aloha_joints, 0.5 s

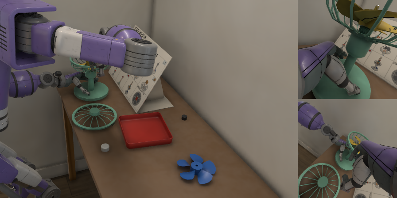R joints 106 64 -98 132 82 -45 -7, 360 -105 209, -1 -1 -100, 29 96 -1, 29, tips 15 17 110, 16 78 112, 6 43 73, -10 40 65. L joints 6 1 -9 99 37 -11 22, 461 51 41, 51 -71 -50, -86 -48 -19, 96, tips 18 7 123, 21 -106 124, 4 -106 125, -12 -107 121. Torso joints 453. Base. Camera -382 -994 822, 66 53 -53, 66 -75 7
[0.113, 0.011, -0.158, 1.733, 0.644, -0.201, 0.377, 1.00, 0.018, 0.007, 0.123, 0.021, -0.106, 0.124, 0.004, -0.106, 0.125, -0.012, -0.107, 0.121, 1.848, 1.126, -1.704, 2.304, 1.431, -0.789, -0.116, 0.30, 0.015, 0.017, 0.110, 0.016, 0.078, 0.112, 0.006, 0.043, 0.073, -0.010, 0.040, 0.065, 0.453, 0.000, 0.000, 0.000]

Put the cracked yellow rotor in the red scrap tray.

[0.115, 0.016, -0.163, 1.722, 0.646, -0.194, 0.374, 1.00, 0.010, 0.007, 0.123, 0.021, -0.106, 0.124, 0.004, -0.106, 0.125, -0.014, -0.105, 0.122, 1.920, 0.686, -1.646, 2.038, 1.332, -0.855, 0.242, 0.32, 0.015, 0.015, 0.109, 0.016, 0.079, 0.109, 0.006, 0.043, 0.075, -0.010, 0.040, 0.066, 0.453, 0.000, 0.000, 0.000]
